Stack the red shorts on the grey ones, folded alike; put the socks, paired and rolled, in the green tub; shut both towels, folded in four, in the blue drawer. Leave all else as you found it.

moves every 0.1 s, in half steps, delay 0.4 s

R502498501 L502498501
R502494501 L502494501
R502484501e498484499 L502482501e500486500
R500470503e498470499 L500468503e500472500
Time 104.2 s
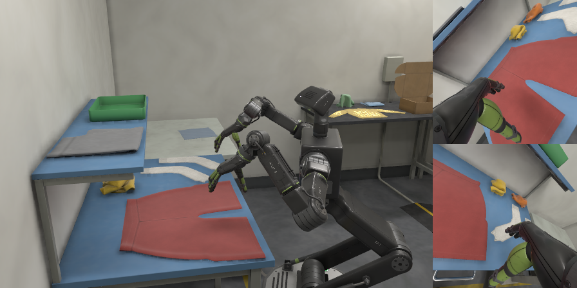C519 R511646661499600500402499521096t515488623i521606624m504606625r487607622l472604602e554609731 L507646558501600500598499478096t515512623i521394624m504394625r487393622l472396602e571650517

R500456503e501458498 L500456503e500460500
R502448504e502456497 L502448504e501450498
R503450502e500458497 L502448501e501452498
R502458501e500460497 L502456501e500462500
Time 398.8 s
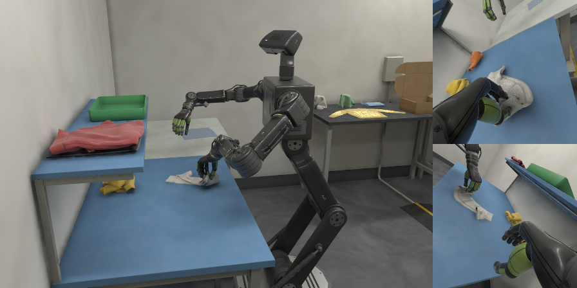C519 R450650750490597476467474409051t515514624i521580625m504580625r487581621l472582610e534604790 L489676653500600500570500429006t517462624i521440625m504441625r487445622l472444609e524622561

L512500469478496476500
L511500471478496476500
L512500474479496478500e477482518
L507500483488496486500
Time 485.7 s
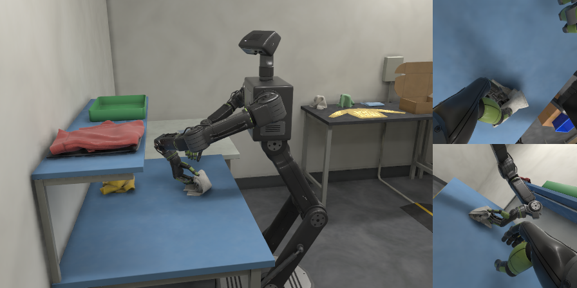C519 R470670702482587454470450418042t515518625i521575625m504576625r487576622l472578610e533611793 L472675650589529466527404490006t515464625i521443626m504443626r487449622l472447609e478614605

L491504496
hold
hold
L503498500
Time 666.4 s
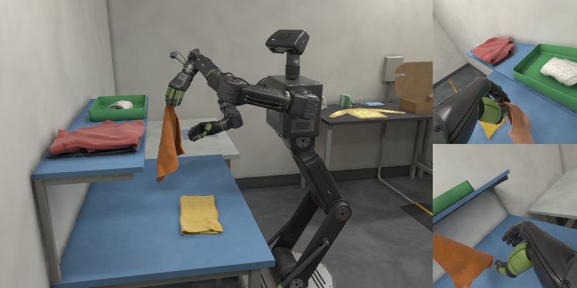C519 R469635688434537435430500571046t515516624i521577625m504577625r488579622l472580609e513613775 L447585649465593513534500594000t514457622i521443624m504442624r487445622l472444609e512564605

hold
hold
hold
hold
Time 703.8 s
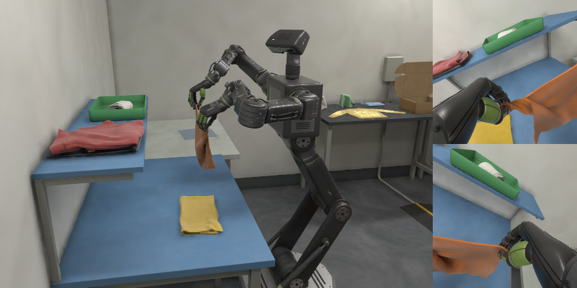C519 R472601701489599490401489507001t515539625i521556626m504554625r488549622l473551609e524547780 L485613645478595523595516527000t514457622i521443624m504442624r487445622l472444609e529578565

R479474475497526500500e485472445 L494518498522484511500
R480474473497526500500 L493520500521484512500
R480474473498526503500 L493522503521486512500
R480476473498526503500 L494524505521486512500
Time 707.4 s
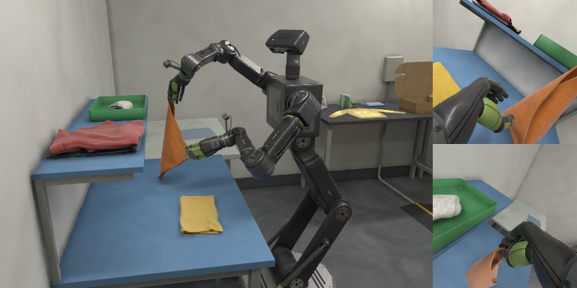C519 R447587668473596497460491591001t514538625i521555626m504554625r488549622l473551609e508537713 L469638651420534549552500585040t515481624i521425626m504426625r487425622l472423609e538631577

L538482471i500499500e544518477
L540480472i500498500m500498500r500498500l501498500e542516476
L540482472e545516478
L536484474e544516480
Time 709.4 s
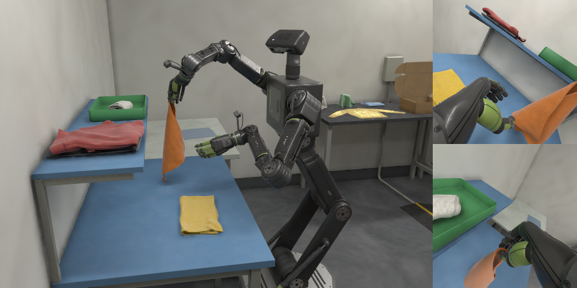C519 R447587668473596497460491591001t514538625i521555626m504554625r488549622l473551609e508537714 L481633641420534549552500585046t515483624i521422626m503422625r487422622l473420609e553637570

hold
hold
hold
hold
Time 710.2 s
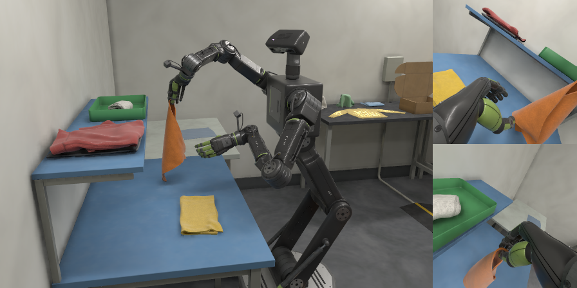C519 R447587668473596497460491591001t514538625i521555626m504554625r488549622l473551609e508537714 L481633641420534549552500585046t515483624i521422626m503422625r487422622l473420609e553637570

hold
hold
hold
hold
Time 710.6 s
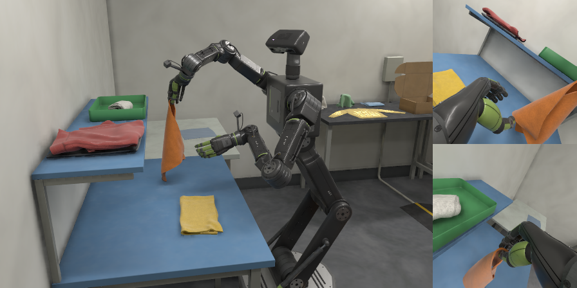C519 R447587668473596497460491591001t514538625i521555626m504554625r488549622l473551609e508537714 L481633641420534549552500585046t515483624i521422626m503422625r487422622l473420609e553637570

hold
hold
hold
hold
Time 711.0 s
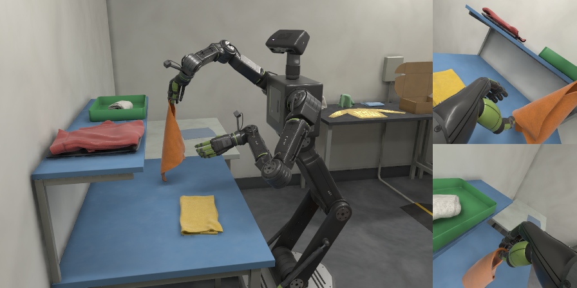C519 R447587668473596497460491591001t514538625i521555626m504554625r488549622l473551609e508537714 L481633641420534549552500585046t515483624i521422626m503422625r487422622l473420609e553637570

hold
hold
hold
hold
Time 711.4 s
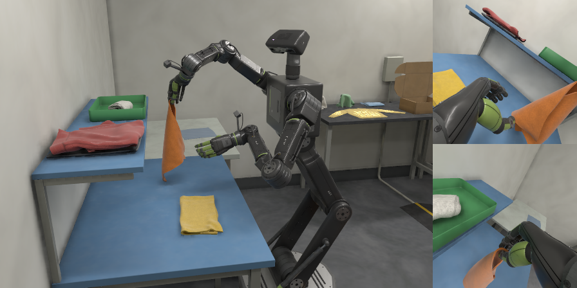C519 R447587668473596497460491591001t514538625i521555626m504554625r488549622l473551609e508537714 L481633641420534549552500585046t515483624i521422626m503422625r487422622l473420609e553637570

hold
hold
hold
hold
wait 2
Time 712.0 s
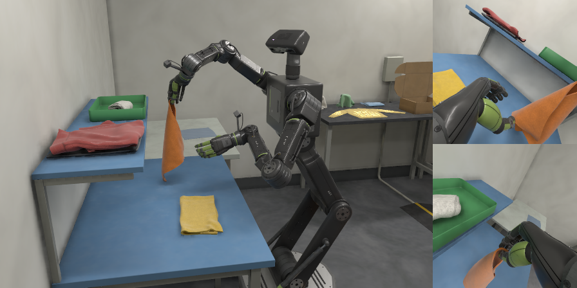C519 R447587668473596497460491591001t514538625i521555626m504554625r488549622l473551609e508537714 L481633641420534549552500585046t515483624i521422626m503422625r487422622l473420609e553637570

hold
hold
hold
hold
hold
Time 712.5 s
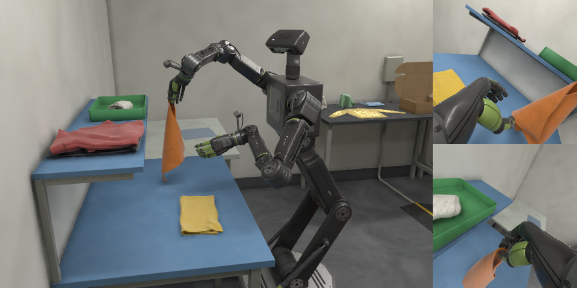C519 R447587668473596497460491591001t514538625i521555626m504554625r488549622l473551609e508537714 L481633641420534549552500585046t515483624i521422626m503422625r487422622l473420609e553637570

hold
hold
hold
R502496501499506502500 L499500512500494503500
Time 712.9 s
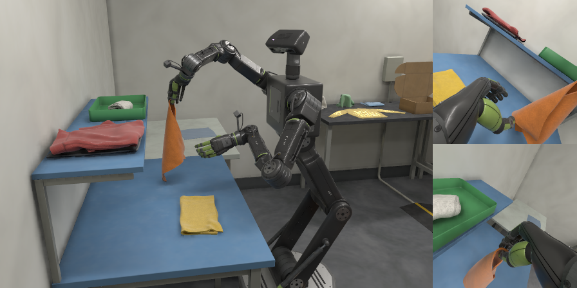C519 R447587668473596497460491591001t514538625i521555626m504554625r488549622l473551609e508537714 L481633641420534549552500585046t515483624i521422626m503422625r487422622l473420609e553637570

R500492500498512503500 L495502521502488504500e492534546
R498492499499514504500 L492504524501484506500e493542557
R498494499499514504500e494516481 L495504524501484506500e496536556
R498494496498512506500 L495504524501484506500e496532556
R498494496498512506500e492518484 L494504523502484504500e497528555
R500494497499514504500 L495504524502486504500e497526555
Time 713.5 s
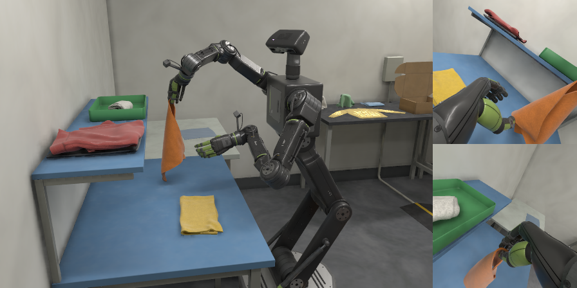C519 R447587668472596497463492593001t514538625i521555626m504554625r488549622l473551609e508538712 L481633643418533547550500587046t515483624i521422626m503422625r487422622l473420609e552640575

R498492499498514503500 L494502523501486506500e500524554
R500492497496514505500e494518484 L494502523501484506500e500522554
R500494497498512506500e492522484 L495504524501484506500e500518554
R498494499499512504500 L494504525501484506500
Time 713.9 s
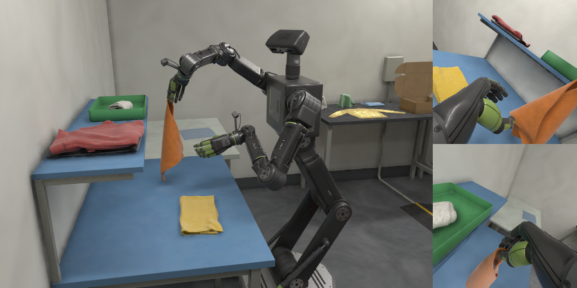C519 R446586667468595499473491596001t514538625i521555626m504554625r488549622l473551609e507541709 L478634647412530537539501592046t515483624i521422626m503422625r487422622l473420609e551648587

R498492499499514504500 L494504523501486506500
R499492494498514506500e496518478 L494504523502486504500
R499492494498514506500 L494504523502484504500
R498494496498514503500 L494502523501484506500
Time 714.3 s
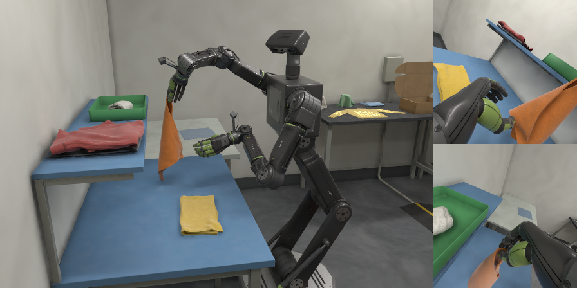C519 R445584666465594502484492598001t514538625i521555626m504554625r488549622l473551609e506544705 L476635652407526525527501596046t515483624i521422626m503422625r487422622l473420609e551652599

R498494499498514503500e508508471 L494502523501486506500
R500494497498512506500 L494504523502486504500e484494540
R500492497498512506500e512506469 L495502521502486504500e480490535
R501496498 L498500513500492503500e488492521
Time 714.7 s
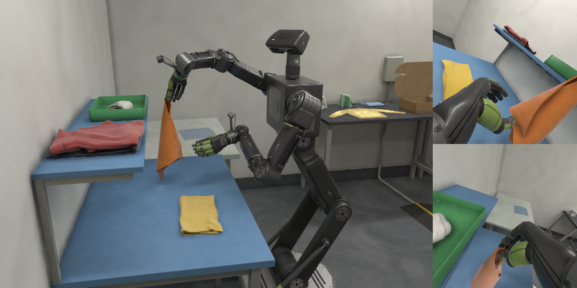C519 R444583665462592504495493600001t514538625i521555626m504554625r488549622l473551609e505547701 L474636656404522514515501599046t515483624i521422626m503422625r487422622l473420609e549653610

Le495496506
hold
hold
hold
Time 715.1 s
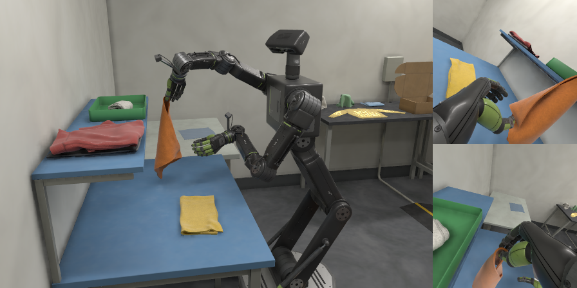C519 R443582664460591507505495600001t514538625i521555626m504554625r488549622l473551609e507548695 L473637661402518504504500600046t515483624i521422626m503422625r487422622l473420609e546652619

hold
L501498498
hold
hold
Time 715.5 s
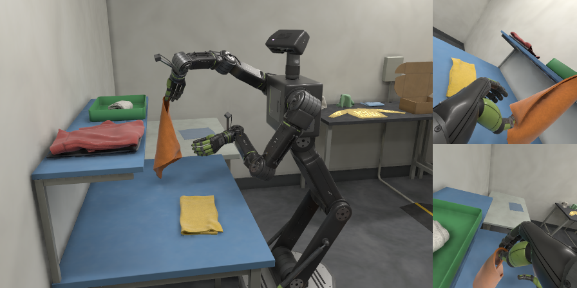C519 R443582664460591507506495600001t514538625i521555626m504554625r488549622l473551609e508548694 L472637661402518503503500600046t515483624i521422626m503422625r487422622l473420609e546652619

hold
L491500506500498500500t500504500i500497500m501497500r500497500l500497500e483490503
L481504509500496500500t500506500i500495500m501494500r500494500l500495500e469480505
R502496501 L474506508500496500500i500495500e470480508
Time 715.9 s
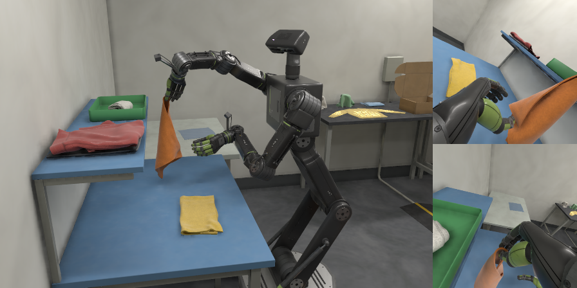C519 R442582664460591507506495600001t514538625i521555626m504554625r488549622l473551609e508548694 L472637661402518503503500600046t515483624i521422626m503422625r487422622l473420609e546652619

L475506507500496500500t500505500i500496500m500495500r500495500l500496500e477482508
R504498501 L476502505500496500500t500504500i500496500m500496500r500496500l500496500e480484508
L476502502t500505500i500495500m500496500r500496500l500496500e480484508
L476502500500496500500t500504500m500496500r500496500l500499500e479484505
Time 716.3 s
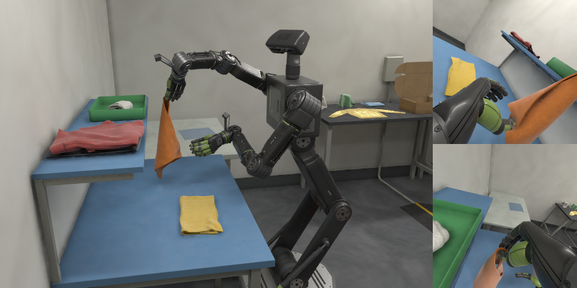C519 R443582664460591507506495600001t514538625i521555626m504554625r488549622l473551609e508548694 L469638662402518501501500600054t515487624i521419626m504419625r487418622l473416609e542650620

L477500498500496500500t500504500i500496500m500496500r500496500l500497499e479484505
L478500496500496500500e480484503
L477500494500494500500t501503500i500497500m500498500r500498500l500496499e482482504
L476500492500494500500e485486507
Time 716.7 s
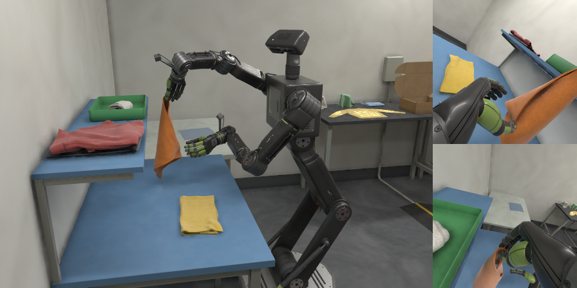C519 R443582664460591507506495600001t514538625i521555626m504554625r488549622l473551609e508548694 L463639662402518499499500600064t515493624i521414626m504413625r487413622l473411609e538646621

L476498492500496500500e488488506
L479498492t500501500e488488503
L477498494500498500500e486484499
L476500492e483484500
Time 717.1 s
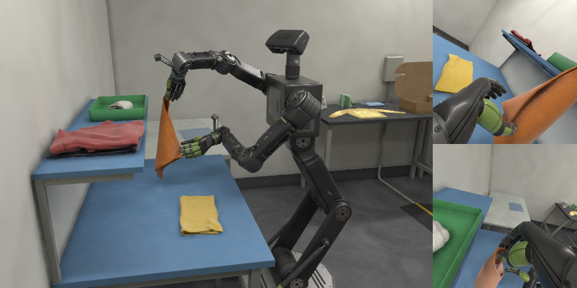C519 R443582664460591507506495600001t514538625i521555626m504554625r488549622l473551609e508548694 L458640661402517494494500600071t515496624i521410626m504410625r487410622l472407608e534643622

L476498492e484484498
L476498492e487486501
L479498495e490490503
L487498498
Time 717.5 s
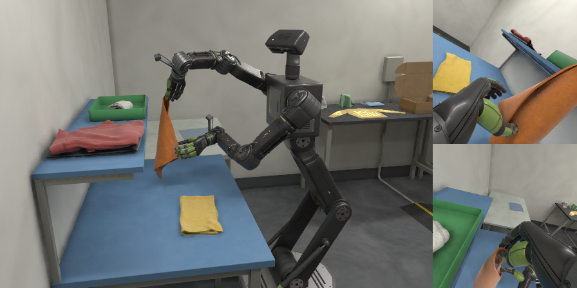C519 R443582664460591507506495600001t514538625i521555626m504554625r488549622l473551609e508548694 L452640660402517492492500600073t515497624i521409626m504410625r487409622l473408608e531640623

hold
hold
hold
hold
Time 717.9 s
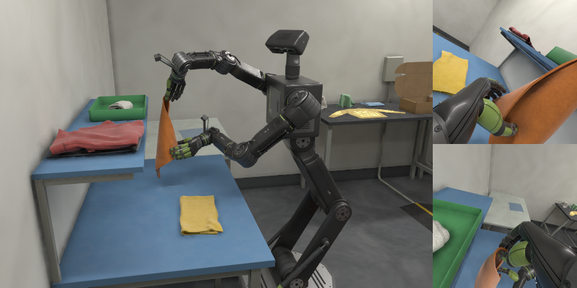C519 R442582664460591507506495600001t514538625i521555626m504554625r488549622l473551609e508548694 L447640658402517492492500600073t515497624i521409626m504410625r487409622l473408608e528637623

hold
hold
hold
hold
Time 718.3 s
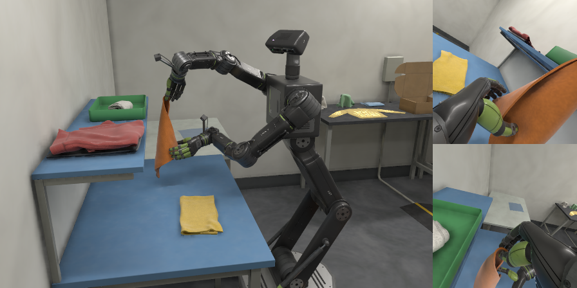C519 R443582664460591507506495600001t514538625i521555626m504554625r488549622l473551609e508548694 L446640658402517492492500600073t515497624i521409626m504410625r487409622l473408608e528637623

hold
hold
hold
hold
